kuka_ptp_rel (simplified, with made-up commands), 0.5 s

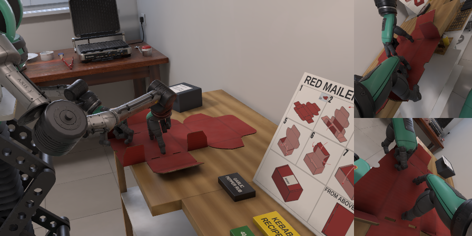R joints 34 30 -46 88 72 -65 -60, 452 -59 15, 8 2 -100, 1 100 2, 96, tips 15 -9 123, 23 104 125, 6 105 125, -10 40 66, -22 39 59. L joints -7 24 -39 120 0 -54 16, 336 16 -2, 10 -6 -99, -84 52 -11, 31, tips 17 -15 108, 16 -78 107, 6 -44 74, -10 -40 66, -22 -39 60. Torso joints 305. Base. Camera 199 -1184 543, 25 90 -36, 95 -30 -8

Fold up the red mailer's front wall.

R: GRIP(83.4)
R: SET_middle({middle_x -0.2, middle_y -1.1, middle_z -0.6})
L: PTP_REL {A1 0.56, A2 0.11, A3 0.28, A4 1.02, A5 0.75, A6 -1.36, A7 -0.26}
L: GRIP(28.4)
L: SET_thumb({thumb_x -1.3, thumb_y -1.0, thumb_z -1.5})
